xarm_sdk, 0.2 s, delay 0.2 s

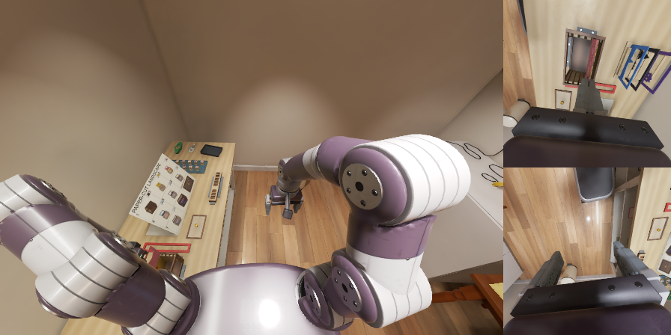R 322 -134 426, 0 0 -100, 0 100 0, 94. L 215 414 253, 0 0 -100, 9 100 0, 1. Base. Camera 20 -3 991, 68 -4 -73, -6 -100 0
right.set_servo_cartesian([322.2, -134.2, 426.5, -179.9, -0.1, 180.0])
right.set_gripper_position(850)
left.set_servo_cartesian([214.8, 414.1, 253.5, 180.0, -0.2, 174.7])
left.set_gripper_position(8)
base.move(0.0, 0.0, 0.0)

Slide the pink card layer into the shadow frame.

right.set_servo_cartesian([322.1, -134.9, 426.5, -180.0, -0.1, 180.0])
left.set_servo_cartesian([215.2, 413.6, 223.7, 180.0, -0.2, 174.7])
left.set_gripper_position(0)
base.move(0.0, 0.1, 0.0)
